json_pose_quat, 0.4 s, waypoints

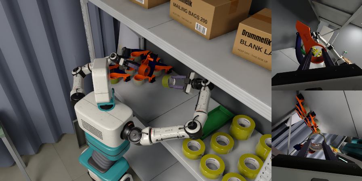R 496 -185 243, 4 92 -39, -79 -21 -58, 51. L 450 8 281, 0 -100 0, -81 -1 58, 44. Base. Camera -643 -811 1301, 58 48 -66, 61 -79 -3
{"right": {"position": [0.496, -0.185, 0.243], "rotation": [0.504, -0.743, 0.377, 0.228], "gripper": 0.051}, "left": {"position": [0.450, 0.008, 0.281], "rotation": [0.627, 0.630, -0.323, 0.325], "gripper": 0.044}, "base": [0.000, 0.000, 0.000]}

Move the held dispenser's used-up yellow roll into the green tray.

{"right": {"position": [0.523, -0.254, 0.213], "rotation": [0.399, -0.811, 0.401, 0.151], "gripper": 0.068}, "left": {"rotation": [0.627, 0.630, -0.324, 0.325], "gripper": 0.058}}
